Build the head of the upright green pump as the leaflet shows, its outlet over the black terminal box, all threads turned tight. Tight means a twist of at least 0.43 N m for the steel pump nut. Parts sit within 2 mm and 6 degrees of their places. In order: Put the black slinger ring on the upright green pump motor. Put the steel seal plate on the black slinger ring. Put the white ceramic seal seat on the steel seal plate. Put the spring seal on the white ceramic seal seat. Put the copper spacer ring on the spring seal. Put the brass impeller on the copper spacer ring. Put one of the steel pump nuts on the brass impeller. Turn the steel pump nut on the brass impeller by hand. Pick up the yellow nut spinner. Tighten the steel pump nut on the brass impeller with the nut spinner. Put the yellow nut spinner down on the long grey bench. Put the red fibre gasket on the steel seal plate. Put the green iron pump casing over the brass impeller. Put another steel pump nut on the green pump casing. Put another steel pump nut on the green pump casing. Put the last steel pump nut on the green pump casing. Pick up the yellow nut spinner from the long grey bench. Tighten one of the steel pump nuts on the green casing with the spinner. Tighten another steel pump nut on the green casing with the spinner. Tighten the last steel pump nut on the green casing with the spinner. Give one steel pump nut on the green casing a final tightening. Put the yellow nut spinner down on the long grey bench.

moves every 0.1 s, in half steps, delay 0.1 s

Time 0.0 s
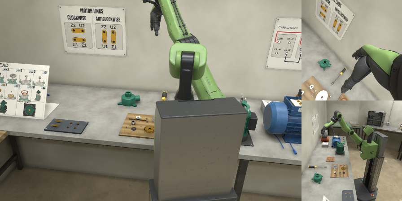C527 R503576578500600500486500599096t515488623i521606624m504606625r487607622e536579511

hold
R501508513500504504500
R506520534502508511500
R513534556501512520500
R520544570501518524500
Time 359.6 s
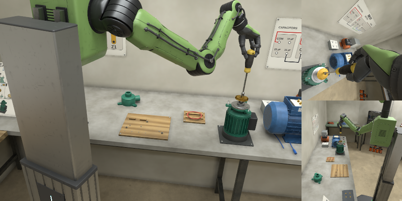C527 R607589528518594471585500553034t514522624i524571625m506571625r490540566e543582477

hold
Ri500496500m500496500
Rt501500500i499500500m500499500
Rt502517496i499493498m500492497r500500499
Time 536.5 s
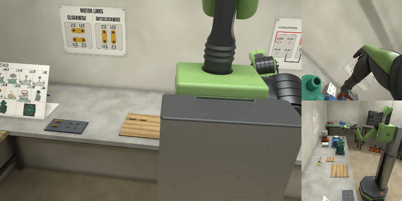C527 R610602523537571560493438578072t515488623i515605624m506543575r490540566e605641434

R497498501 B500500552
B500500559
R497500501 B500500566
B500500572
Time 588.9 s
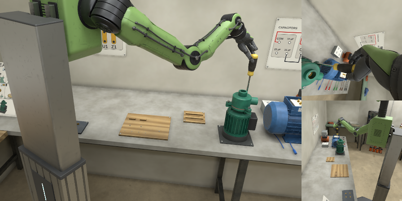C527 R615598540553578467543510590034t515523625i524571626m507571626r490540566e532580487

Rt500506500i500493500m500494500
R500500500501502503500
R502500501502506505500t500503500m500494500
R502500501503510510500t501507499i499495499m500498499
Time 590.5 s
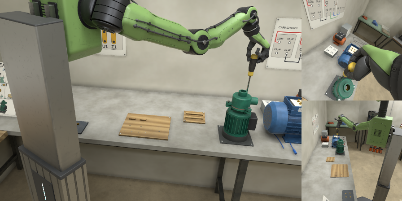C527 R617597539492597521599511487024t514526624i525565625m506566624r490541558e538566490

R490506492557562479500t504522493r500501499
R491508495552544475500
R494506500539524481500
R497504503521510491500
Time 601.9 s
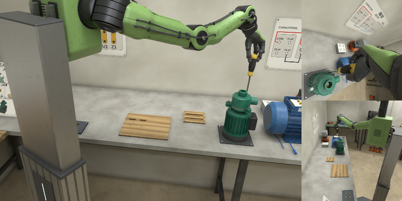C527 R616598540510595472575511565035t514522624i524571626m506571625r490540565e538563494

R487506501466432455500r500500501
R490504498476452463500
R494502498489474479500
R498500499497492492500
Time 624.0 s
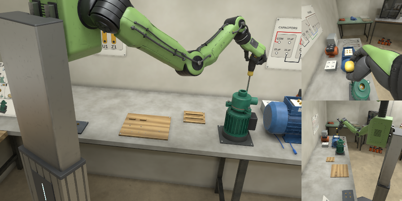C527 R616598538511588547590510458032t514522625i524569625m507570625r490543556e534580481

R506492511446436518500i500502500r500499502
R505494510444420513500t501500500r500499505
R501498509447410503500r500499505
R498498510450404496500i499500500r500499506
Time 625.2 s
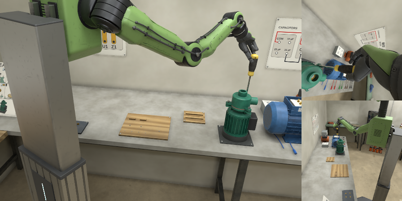C527 R615598540549581466546509589034t514522625i524571625m507571625r490540566e533577489

R500500500497496497500
hold
hold
R500500500502502501500t501506500i500495500m500496501
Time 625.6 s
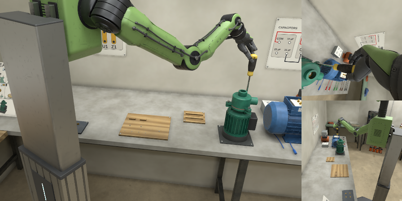C527 R615598540553578467542510590034t514522625i524571625m507571625r490540566e531580487

R500500500503504503500
R502498501503508508500t500506500i500495500m500495500
R502498501506512513500t500500499i500495500m500500499
R506498502511524521500t500503499i500499500m500498499
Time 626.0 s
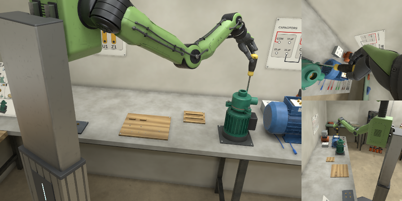C527 R615598540548581466546510589027t515525625i524567626m507568626r490540566e532579488

R506498500516538530500t501511497i500497499m500495498r500500499
R510496497527556536500t502519495i499495498m499492498r500500497
R510496495534570539500t502523494i499491497m499490497
R511498494540580537500t501521494m499489497r500500497
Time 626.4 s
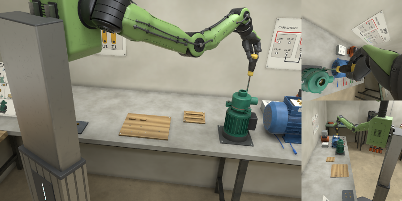C527 R616598540513595471574511567024t516528624i524565625m506567625r490540563e537565493

R507500492541584528500r500500497
R505500491542586520500
R503500493543586512500r500501497
R501502492544586504500
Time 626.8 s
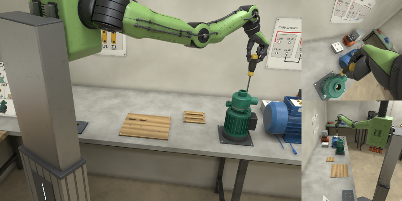C527 R616598539489599497597512523023t516528624i524564625m505567625r490540560e539560493

R497502492548584499500t500520494r500501497
R494504493553580490500
R492506493558572484500
R491506495555554478500r500501499
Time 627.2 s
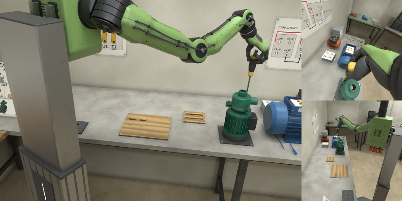C527 R616598538502593536595510469023t515528624i524564625m505567625r490541557e537573486

R492508499547534477500
R494506504530516484500
hold
hold
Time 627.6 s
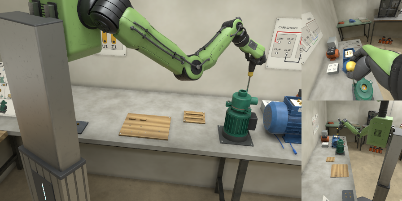C527 R616598537523579557587509452023t514527624i524564625m506567625r490542556e532586475

hold
R500502506499498504500t502515496i499495499m500492498r500501499
R500502506493496506500t500505499i500498500m500497500r500501500
R502500507486492510500t500499500i500501500m500501500r500499500
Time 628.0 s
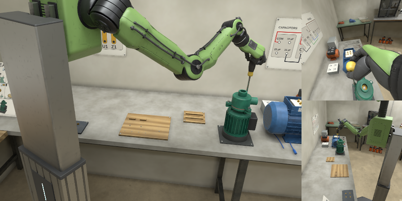C527 R616598538522580556587510452023t514527624i524564625m506567625r490543556e532586475

R503500508475484514500t500498500i500502500m500502500r500499501
R506498511459466518500t500497500i500504500m500503500
R508496514449446521500t500497500i500504500m500504500
R508494514444428517500t500497500m500502500r500500501
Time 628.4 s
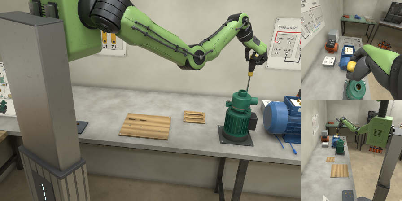C527 R616598539504592539594510466029t514524625i524567625m506570625r490542557e535579482

R505494510445414509500i500503500m501500500r500499504
R499496508449406500500t501499500m500499500r500499505
R496498509452404490500t501500500r500499506
R492502510453404482500i500501500r500499505
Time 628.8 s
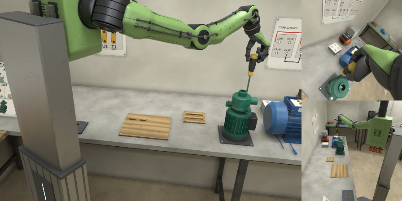C527 R616598540490599493594512531034t515522625i524570625m506571625r490541562e539560493

R492502510452406473500
R489504506455410461500r500500502
R488506504458416454500
R487506501466432455500
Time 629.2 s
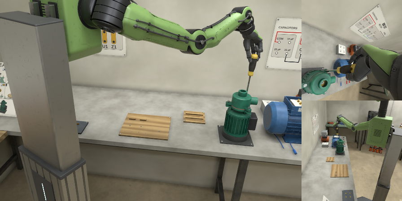C527 R616598540523592468565510575034t515522625i524571625m506571625r490540565e536566493

R489504500476452461500
R494502500487474478500
hold
hold
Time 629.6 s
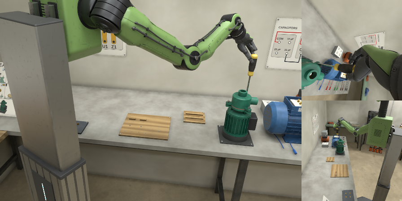C527 R615598540553578467542510590034t515522625i524571625m506571625r490540566e531580487

hold
hold
hold
R499500497
hold
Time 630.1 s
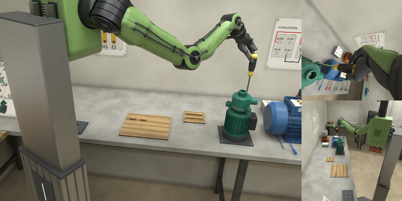C527 R615598540552578467542510590034t515522625i524571625m506571625r490540566e532580487

hold
R500498500
hold
R500498500501500498500
Rt500506500i500496500m501496500
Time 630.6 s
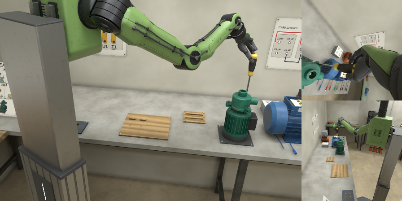C527 R615598540552578467542510590034t515522625i524571625m506571625r490540566e532580487

R500500500501502503500
R500500500502506505500t500506500i500496500m500496500
R500500500503510510500t500505499i499499500m500499500
R504498501509518516500t501513497i499496499m500496498r500500498
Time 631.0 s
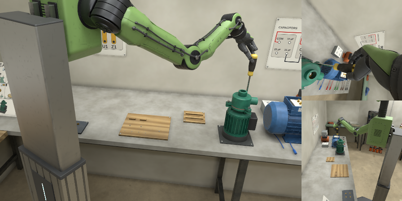C527 R615598540551579467544510589030t515524625i524568625m507569625r490540566e532580487

R506498500513530527500t502520494i499492498m500492497r500500497
R509498499521546534500t502520494i499490498m499490497
R511498498530564539500t502520494i499489497m499489497r500500497
R512498496537576538500r500500497
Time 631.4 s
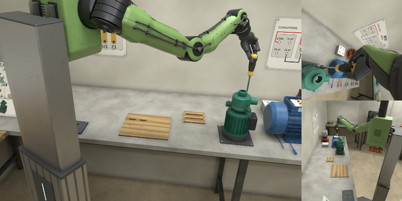C527 R615598540529590466560511579027t515527624i524569625m506569625r490540563e535571492

R509498493541582533500m500490497
R507500492542586525500r500501497
R505500493541586516500
R501500492544586508500t501519495i498491498m500493499r500501497
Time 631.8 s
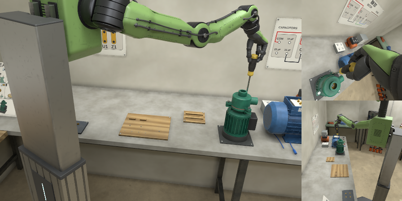C527 R616598539492599488592512537026t515526624i524568625m506567624r490541560e539560493

R498502493545586500500t501521493m500492498
R497502492550584493500t501521494r500501498
R492504493557578485500
R491506495557564479500i499490497r500501499
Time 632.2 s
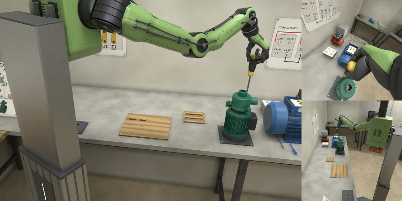C527 R616598538495596526598510481026t514527624i524568626m505568624r490542557e537571487

R491506496554544476500
R494506500539524481500
R497504503
hold
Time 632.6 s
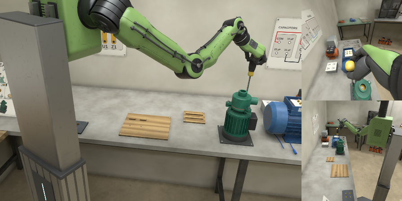C527 R616598537522580556587509452026t514527624i524567625m506568624r490543556e532586475

hold
hold
R499500504499500502500t503515496i498493498m500493499
R500500504494498504500t501505499i499498500m500497500
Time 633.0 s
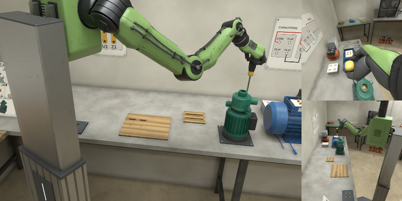C527 R616598538523579557587509452026t514527624i525567625m506568624r490543556e532586475

R503500508486492510500t500499500i500501500m500501500
R505498508475484516500t500498500i500502500m500502500
R506498511459466518500t500497500i500503500m500504500
R506496511449446521500t500498500
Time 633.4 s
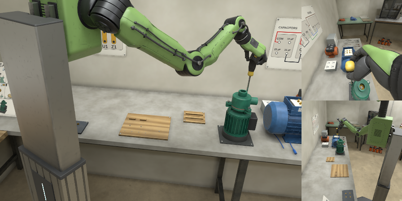C527 R616598538512588547590510458031t513524624i524569626m506570624r490543556e535578482

R506494513445428515500t500498500i500502500m500501500r500500501
R505494510445414509500t501499500m500498500r500498504
R501498509449406500500m500498501r500497506
R496498509452404492500m501499501r500498507
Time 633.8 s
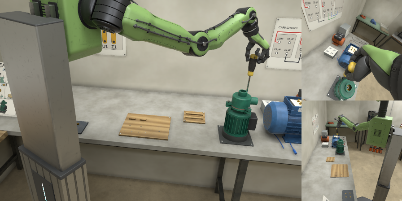C527 R616598539489598514599511499034t514522624i524572626m506572625r490542557e538565490

R492500510453404482500t501500500r500499506
R490502509452406473500m500501500
R489504506455410461500
R488506504458414454500
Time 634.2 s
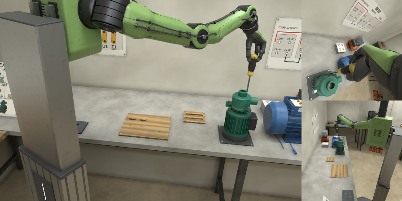C527 R616598540510595472576511565034t515522624i524572626m506571625r490540565e536567493

R487506501466432455500
R489504500476452463500
R494502500489474479500
hold
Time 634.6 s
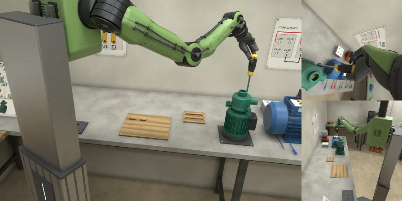C527 R615598540548581466546510588034t515522624i524572626m506572625r490540565e532579488

Rr500500501
R500500500500500500500
hold
hold
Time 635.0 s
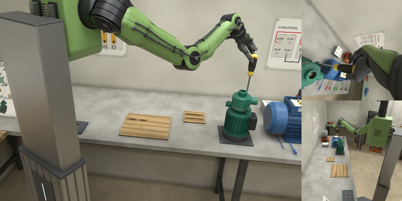C527 R615598540553578467542510590034t515522624i524572626m506572625r490540566e531581487

R500500500501502503500t500503500i499496500m500497500
R502500501501504503500t500505500i499494500m500495500
R502498501503508508500t500505500i500494500m500495500
R502498501506512513500t500502500i500494500m500495500
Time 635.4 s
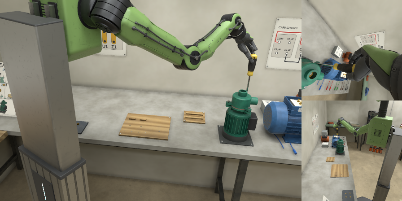C527 R615598540552579467543510590029t515525624i524568626m506569625r490540566e532580487

R504498500511524521500t500505499i500497499m500498499r500500499
R508498501516538530500t501513497i499494498m500495498r500500497
R511496498526556538500t502521494i499492497m500493497
R512496496534570539500t502522493i499491497m500492497r500500497
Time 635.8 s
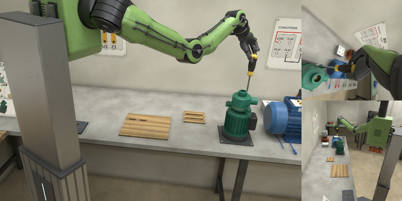C527 R615598540533588466557511582026t515525625i524566626m506567625r490540565e534573491

R511498494538580534500i499490497m500491497r500500497
R507498492541584526500t501517496i499491498m500492498
R503498493542586518500t501514496i499493498m500494498r500500497
R501500492543586512500m500494499r500501497
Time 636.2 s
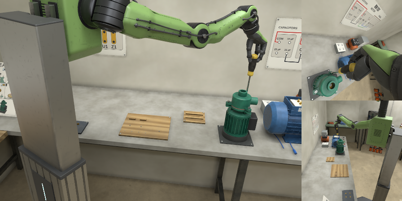C527 R616598539495599484589511544024t515527624i524565625m506567624r490540561e539560493

R501500492545586506500
R499502491548584499500t502516496i498493498r500501497
R495502492553580490500m500493498r500501498
R490504492558572482500
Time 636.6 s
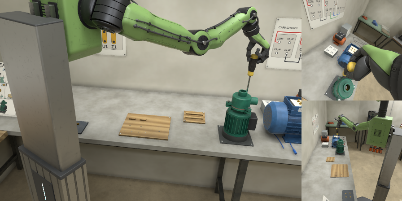C527 R617598539492597521599511488024t515527624i524565625m506567625r490541558e538568488

R490506494556554477500t502518495i499492497m500492498r500501499
R491506496547534477500t502520494i499491497r500501499
R496504500529516485500t503521494i498490497m500492498r500501499
hold
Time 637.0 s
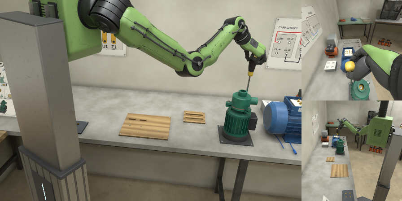C527 R616598537522580556587509452024t514527624i524565625m506567624r490542556e532586475

Rm500491498
R500502506502500501500
hold
hold
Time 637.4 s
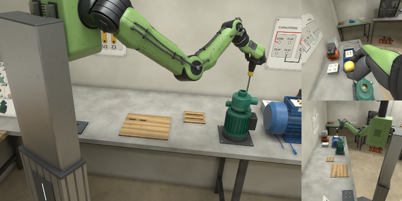C527 R616598538523579557587509452024t514527624i523565625m506567624r490543556e532586475

R500500504497498503500t503516496i499493498m500494499
R502500507493496506500t501505499i500498500m500498500
R503500508486492510500t500499500i500501500m500501500
R503498508475484514500t500498500i500502500m500502500
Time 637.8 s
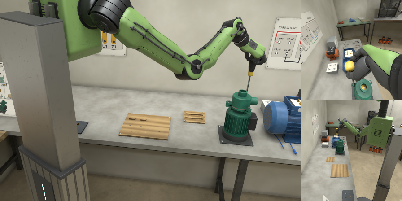C527 R616598538521580556587510453025t514526624i524565626m506567624r490543556e532585476

R505496510461468519500t500497500i500503500m500503500
R506496511449448521500t500497500i500503500m500503500
R508496512444428517500i500503500r500500501
R505496510445414509500i500503500r500498505
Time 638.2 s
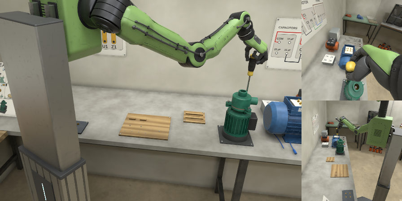C527 R616598539500594535595510471031t514523624i524568626m506570624r490543556e536574485

R500496511449406500500t501500500m500500501r500497506
R496498511452402492500r500498506
R492500510453404482500r500500505
R491502507452406473500r500500504
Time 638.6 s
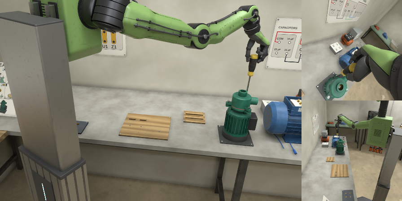C527 R616598539490599493595512530034t515522624i524571626m506571625r490540562e539560493

R489504506455408461500m500501500
R488504504458416454500
R487506501466432455500
R490504498476452461500
